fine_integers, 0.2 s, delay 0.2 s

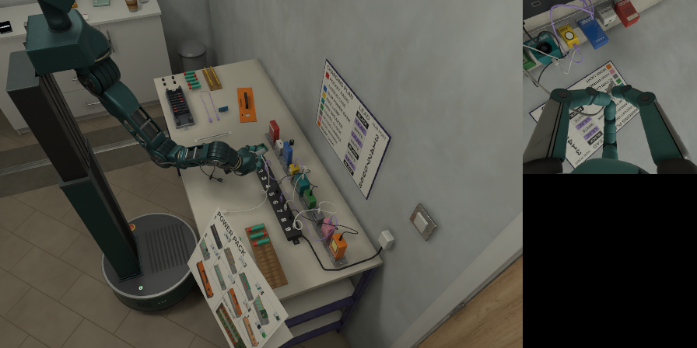R 564 -232 255, 80 49 -34, 7 49 87, 3, tips 0 -8 136, 10 6 153, -8 5 138. Base. Camera 221 -1145 1298, 22 60 -77, 94 -34 1
56434,-23179,25548,6533,19880,11216,283,0,-817,13617,1034,597,15350,-783,452,13780,0,0,0

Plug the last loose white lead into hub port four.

59729,-22934,18939,1871,23684,6879,0,0,358,12695,175,94,14877,748,-437,12247,1,0,-3
